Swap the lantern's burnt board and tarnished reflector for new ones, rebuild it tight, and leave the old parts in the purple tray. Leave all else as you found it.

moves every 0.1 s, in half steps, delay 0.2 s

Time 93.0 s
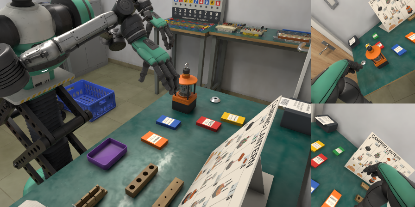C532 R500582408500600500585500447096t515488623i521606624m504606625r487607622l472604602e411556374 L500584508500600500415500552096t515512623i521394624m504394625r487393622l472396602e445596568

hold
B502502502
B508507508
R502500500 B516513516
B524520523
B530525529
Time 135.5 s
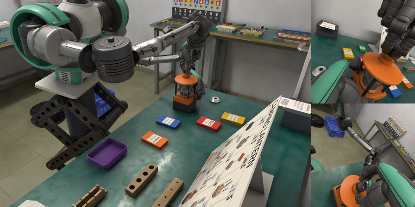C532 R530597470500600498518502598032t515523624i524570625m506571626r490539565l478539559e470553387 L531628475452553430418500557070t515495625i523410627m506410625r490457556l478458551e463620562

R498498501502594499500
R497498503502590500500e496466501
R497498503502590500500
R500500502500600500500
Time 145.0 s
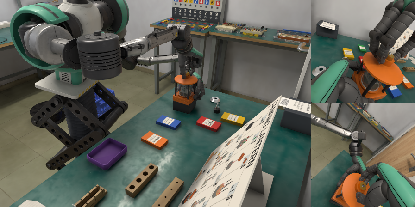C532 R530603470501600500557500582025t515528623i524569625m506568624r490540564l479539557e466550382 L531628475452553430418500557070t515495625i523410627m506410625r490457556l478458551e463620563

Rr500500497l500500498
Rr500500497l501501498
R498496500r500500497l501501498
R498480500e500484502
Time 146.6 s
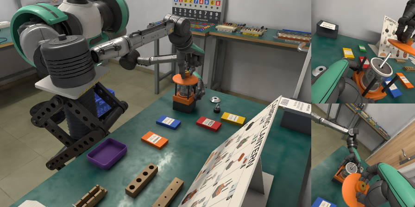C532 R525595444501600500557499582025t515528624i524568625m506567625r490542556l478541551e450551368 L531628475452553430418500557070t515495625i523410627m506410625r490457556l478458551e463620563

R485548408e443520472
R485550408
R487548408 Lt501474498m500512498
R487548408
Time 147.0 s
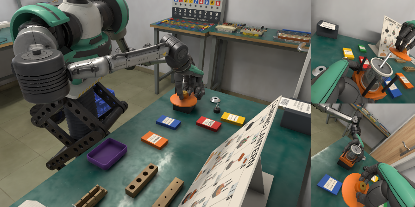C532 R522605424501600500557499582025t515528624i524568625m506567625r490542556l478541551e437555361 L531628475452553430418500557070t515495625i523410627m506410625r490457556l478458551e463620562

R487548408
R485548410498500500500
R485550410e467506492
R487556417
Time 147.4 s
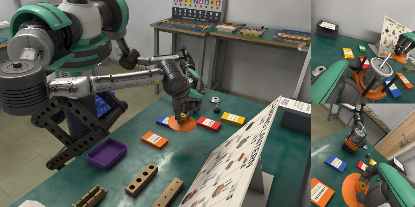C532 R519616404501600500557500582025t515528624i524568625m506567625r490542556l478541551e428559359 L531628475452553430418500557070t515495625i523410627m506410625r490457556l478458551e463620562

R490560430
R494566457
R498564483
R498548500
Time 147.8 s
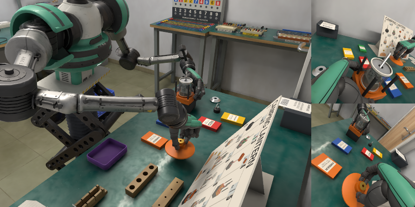C532 R517627390501600500557500582025t515528624i524568625m506567625r490542556l478541551e424561358 L531628475452553430418499557070t515495625i523410627m506410625r490457556l478458551e463620563

R500528502t501511497i499494499m500495498
R500512502t500504499i500498499m500498499
Rt500499500i500501500m500501500
Rt500499500
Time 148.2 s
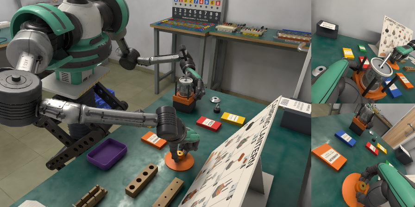C532 R517636390501600499557500582025t515528624i524568625m506567625r490542556l478541551e425565359 L531628475452553430418500557070t515495625i523410627m506410625r490457556l478458551e463620563

Rt500499500i500502500m500502500
Rt500498500i500503500m500503500
Rt500494500i500506500m500506500r500499501l500499501
Rt500492500m500506500r500497503l501498503
Rr500499506l500498505
Rr500499505
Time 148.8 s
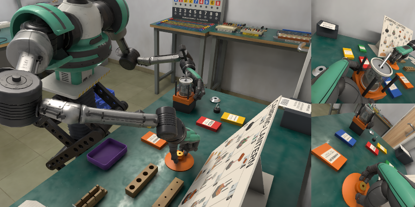C532 R517636390501600499557500582034t515524624i524573625m506572625r490542556l478541551e426565359 L531628475452553430418500557070t515495625i523410627m506410625r490457556l478458551e463620563

hold
Rr500500502l501500502
Rr500500502
Rr500500502l501500502
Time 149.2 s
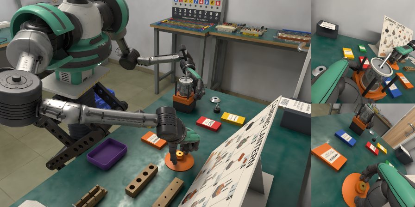C532 R517636390501600499557500582044t515518624i524576625m506576625r490540564l479539557e426565359 L531628475452553430418500557070t515495625i523410627m506410625r490457556l478458551e463620563

Rr500500502l500500502
R500496500r500500502
R500474500l500500501
R501450504t500497500i500504500m500504500
R504440528t500491500i500509500m500509500
R507442555t500488500i500511500m500511500
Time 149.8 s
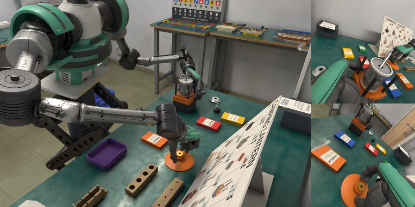C532 R517633390501600499557500582044t515517624i524576625m506576625r490540566l479539559e425564359 L531628475452553430418499557070t515495625i523410627m506410625r490457556l478458551e463620563

R510446577i500508500e520480503
R512452587e528480505
R513456592e537486509
R512458594e539486509
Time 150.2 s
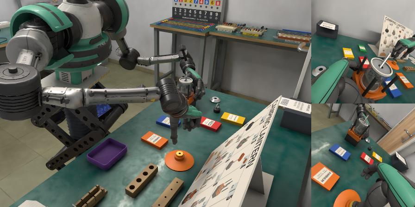C532 R519621402501600499557500582067t515506624i524587625m506587625r490540566l479539559e427561358 L531628475452553430418500557070t515495625i523410627m506410625r490457556l478458551e463620563

R513454592
R513456592
R515456592502500500500
R512458594
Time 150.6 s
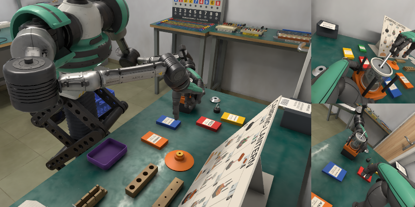C532 R522611424501600499557500582068t515505624i524588625m506588625r490540566l479539559e438557362 L531628475452553430418499557070t515495625i523410627m506410625r490457556l478458551e463620563

R512456594e557476530
R513456592e558472534
R513456592e559472539
R513458592
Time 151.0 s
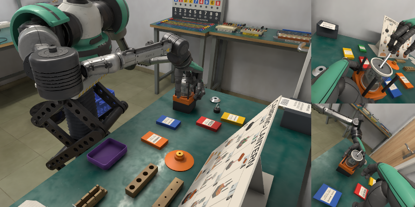C532 R525601444501600499557500582068t515505624i524588625m506588625r490540566l479539559e450552368 L531628475452553430418500557070t515495625i523410627m506410625r490457556l478458551e463620562

R515456592
R514462588
R509498572
R506536551e529504532
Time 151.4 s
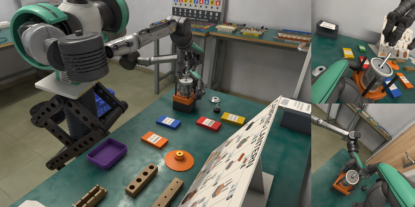C532 R528593463500600500557500582068t515505624i524588625m506588625r490540566l479539559e462547378 L531628475452553430418499557070t515495625i523410627m506410625r490457556l478458551e463620562

R502564527
R500570508
R498562500
R499540498
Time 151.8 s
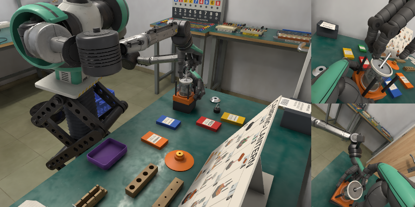C532 R529604471501600500557500582068t515505624i524588625m506588625r490540566l479539559e467551382 L531628475452553430418500557070t515495625i523410627m506410625r490457556l478458551e463620562

R500520498
hold
R500500500
Rt500505500i500496500m500497500
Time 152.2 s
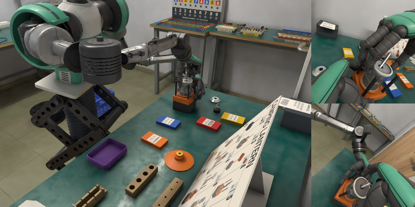C532 R529610470501600500557500582068t515505624i524588625m506588625r490540566l479539559e467554382 L531628475452553430418499557070t515495625i523410627m506410625r490457556l478458551e463620562

Rt500511500i500490500m500492500
Rt500512500i500488500m500488500
Rt500505500i500498500m500498500
Rt501508500i499498500m500498500r500500498l500501498
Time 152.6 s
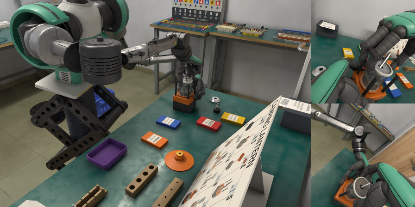C532 R529610470501600500557500582051t515514624i524579625m506580625r490540566l479539559e467554382 L531628475452553430418499557070t515495625i523410627m506410625r490457556l478458551e463620562

Rt501511499i499496500m500497500r500500497l501500497
Rm500496499r500500497l501501497
Rt500510499i500492499m500494499r500500497l501501498
Rt500510499r500500497l500500498
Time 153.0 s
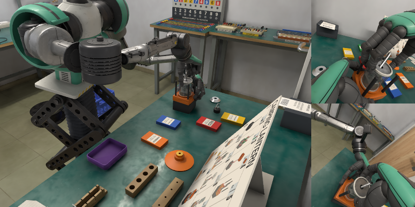C532 R529610470501600500557500582049t515517624i524580625m506580625r490540563l479540557e467554382 L531628475452553430418499557070t515495625i523410627m506410625r490457556l478458551e463620562

Rr500500497l500500498
Rr500500497l500500498
R500496500
R500478500t501511498r500501498l500501498
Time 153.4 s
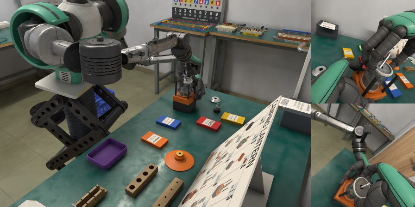C532 R529609470501600500557500582048t515516624i524579625m507579625r490540560l479540554e467554382 L531628475452553430418499557070t515495625i523410627m506410625r490457556l478458551e463620562

R500454500
R498430500e498464500
R498416500r499501499l500501499e498458501
R500408502e501460506
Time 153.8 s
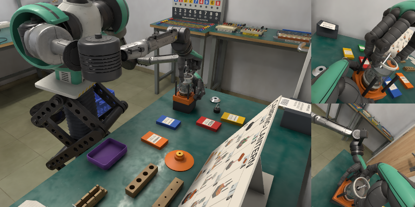C532 R529603470501600500557500582048t515516624i524579625m507579625r490541558l478541552e466552382 L531628475452553430418499557070t515495625i523410627m506410625r490457556l478458551e463620562

R498408500500500502500e499462506
R492412498r500501499l500500499e497468503 Lt503474498
R481416493500496500500e489470495
R454446485500488500500e477486478
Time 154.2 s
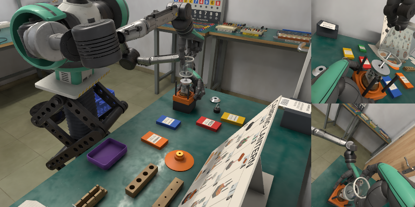C532 R529582470500600500557500582048t515516624i524579625m507579625r490542557l478542551e466542383 L531628475452553430418500557070t515495625i523410627m506410625r490457556l478458551e463620562

R431482477500482500500e464500462
R434536476500480500500e463522458
R447576481500482500500
R452598484500482502500
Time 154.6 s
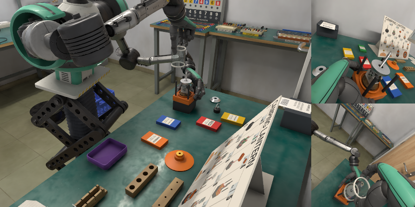C532 R517577466501600500548499588048t515516624i524579625m507579625r490542556l478542551e459541376 L531628475452553430418500557070t516495625i523410627m506410624r490457556l478458551e463620562

R454598485500482502500
R454596485500482500500
R454596485500482500500e472542479 Lt501474498
R460596486500484500500e477538484
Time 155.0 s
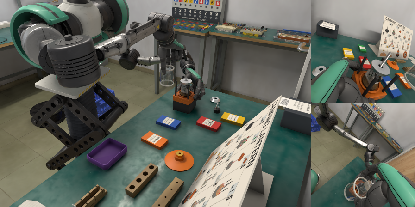C532 R509596463501600500537500593048t515516624i524579625m507579625r490542556l478542551e455549371 L531628475452553430418500557070t516495625i523410627m506410624r490457556l478458551e463620562

R468594488500486500500e482536489
R479586493
R491572496
R496552499
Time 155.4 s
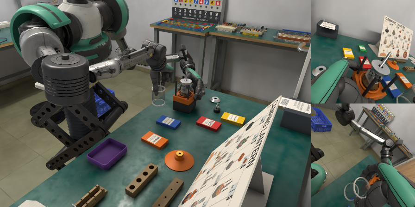C532 R501618461501600500527500596048t515516624i524579625m507579625r490542556l478542551e449560368 L531628475452553430418500557070t515495625i523410627m506410624r490457556l478458551e463620562

R500530502t501509499i499495499m500496499r500501500
R500512500t500503500i500498500m500499500
Rt500499500i500501500m500501500r500499500
Rt500499500i500501500m500501500r500499500
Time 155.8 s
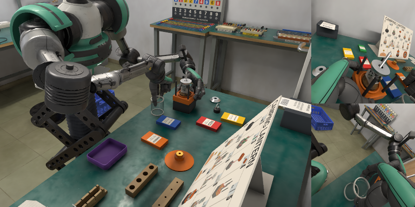C532 R500626461501600500527500596049t515516624i524579625m507579625r490543556l478542551e449564368 L531628475452553430418500557070t515495625i523410627m506410624r490457556l478458551e463620562

R500500500t500498500i500502500m500502500
Rt500498500i500502500m500503500
Rt500494500i500505500m500505500r500500501l500499501
Rt500494500i500505500r500498503
Rr500499506l500499504
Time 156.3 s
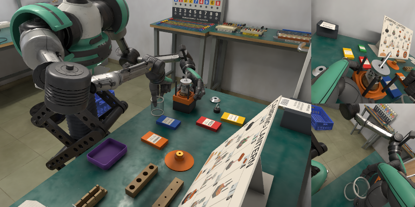C532 R500626460501600500527500596055t515513624i524582625m507583625r490542556l478542551e449564368 L531628475452553430418500557070t515495625i523410627m506410624r490457556l478458551e463620562

Ri499501500l501499503
Rr500500503l501499506
Rr500500502
Rr500500502l501499504
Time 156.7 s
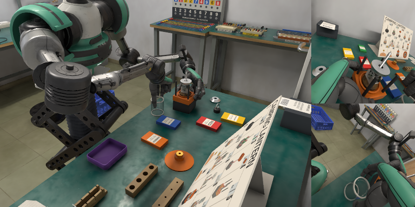C532 R500626460501600500527500596063t514508624i524586625m507586625r490540562l478540554e449564368 L531628475452553430418500557070t515495625i523410627m506410624r490457556l478458551e463620562

Rr500500502l500500502
Rr500500502l500500501
R500496500r500500502
R500474500
R504450501t500503500i500497500m500497500
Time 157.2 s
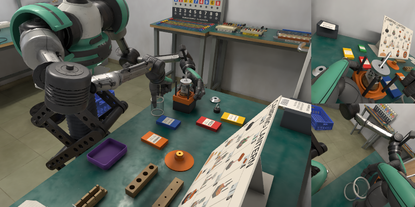C532 R500626460501600500527500596064t515507624i523586625m507586625r490540565l478539559e449564368 L531628475452553430418500557070t515495625i523410627m506410624r490457556l478458551e463620562

R519430507500506500500t501505500m500498500
R536420515500514500500t501509500i500495500m500496500r500500498l500500498e524462512
R549416518502520500500t500502500i500499500m500499500r499500500l501500500e529456517
R555418519501522502500t500498500r500500501
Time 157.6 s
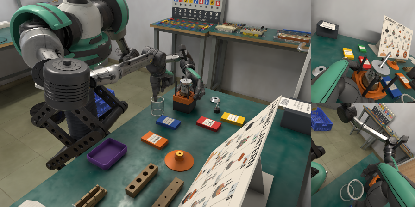C532 R502617461501600500528500596059t515510624i523584625m507584625r490540566l478539559e450560368 L531628475452553430418500557070t515495625i523410627m506410624r490457556l478458551e463620562

R557418520500522500500r500500501l500500501
R558422522500522500500
R568436525500522500500
R574460526500522500500
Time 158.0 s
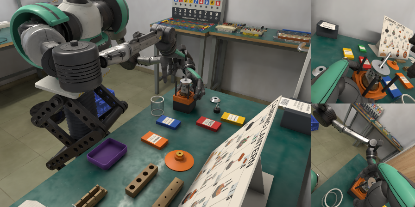C532 R513599465500600500543500590056t515511624i523582625m507583625r490540566l479539559e457552373 L531628475452553430418500557070t515495625i523410627m506410624r490457556l478458551e463620562

R559508520500516500500e533492535 Lt500475498i500512501
R536554513500508498500e518510519
R516578504500504498500e510528509
R504576499
